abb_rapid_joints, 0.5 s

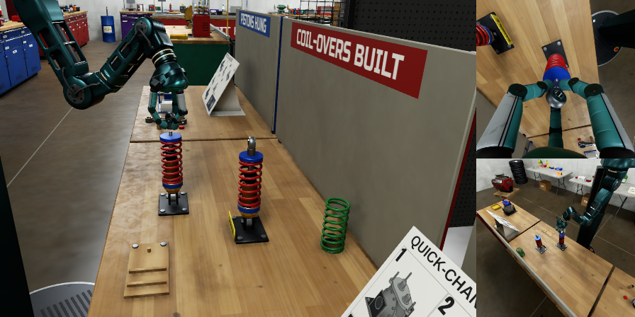R joints 51 18 119 -18 -101 -161, 309 -337 249, 0 0 -100, -17 98 0, 13, tips 0 -14 152, 13 8 151, -13 8 152. Torso joints 789. Base. Camera -209 -1233 566, 60 71 -38, 77 -64 3
MoveAbsJ [51.1,18.4,119.1,-18.4,-100.7,-160.5], vmax, fine, tool0;
g_MoveTo 13.3;
Set_thumb [0.0,-13.8,151.9];
Set_index [13.4,7.8,151.5];
Set_middle [-13.4,7.8,152.4];
Set_torso [788.6];
Set_base [0.0,0.0,0.0];

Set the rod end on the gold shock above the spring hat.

MoveAbsJ [51.0,16.9,117.6,-18.3,-97.8,-159.6], vmax, fine, tool0;
g_MoveTo 0.0;
Set_thumb [0.0,-2.2,146.1];
Set_index [-2.3,-0.1,141.9];
Set_middle [3.5,-2.2,142.3];
Set_base [0.1,0.0,0.0];
